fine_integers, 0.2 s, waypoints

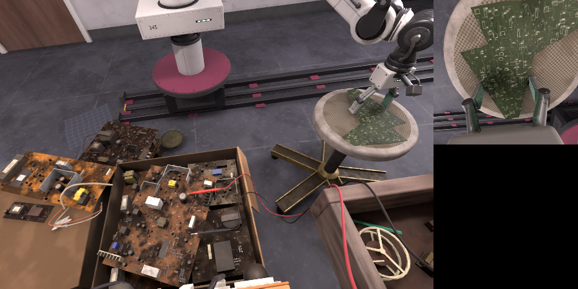R 711 581 467, 0 0 -100, 5 -100 0, 97. Base. Camera 1168 49 990, -61 3 -79, 13 99 -7
71125,58101,46679,31367,741,-66,9733,0,0,0

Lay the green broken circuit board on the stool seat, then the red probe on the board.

71130,58075,46672,31356,744,-52,10753,1,-8,0
